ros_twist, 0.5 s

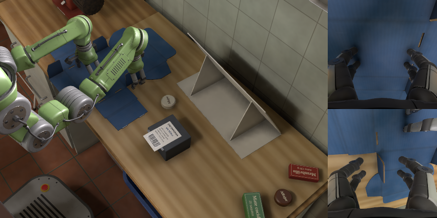R 593 -113 65, 4 24 -97, 16 96 24, 80, tips 18 -51 147, 18 45 147, -18 45 147, -18 -51 147. L 519 45 25, 1 -1 -100, 18 98 0, 112, tips 18 64 146, 18 -64 147, -18 -64 146, -18 64 146. Base. Camera -92 -913 1298, 43 39 -82, 67 -75 0

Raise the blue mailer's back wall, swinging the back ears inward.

right_twist: {linear: {x: -0.002, y: -0.004, z: 0.001}, angular: {x: 0.00, y: 0.00, z: 0.00}}
right_gripper: {position: 0.070}
right_thumb: {thumb_x: 0.000, thumb_y: 0.001, thumb_z: 0.001}
right_index: {index_x: 0.000, index_y: 0.001, index_z: 0.001}
right_middle: {middle_x: 0.000, middle_y: 0.001, middle_z: 0.000}
right_ring: {ring_x: 0.000, ring_y: 0.003, ring_z: 0.001}
left_twist: {linear: {x: 0.000, y: 0.000, z: 0.000}, angular: {x: 0.00, y: 0.00, z: 0.00}}
left_gripper: {position: 0.097}
left_thumb: {thumb_x: 0.000, thumb_y: 0.000, thumb_z: 0.000}
left_index: {index_x: 0.000, index_y: 0.000, index_z: 0.000}
left_middle: {middle_x: 0.000, middle_y: 0.000, middle_z: 0.000}
left_ring: {ring_x: 0.000, ring_y: 0.000, ring_z: 0.000}
cmd_vel: {linear: {x: 0.000, y: 0.000}, angular: {z: 0.000}}
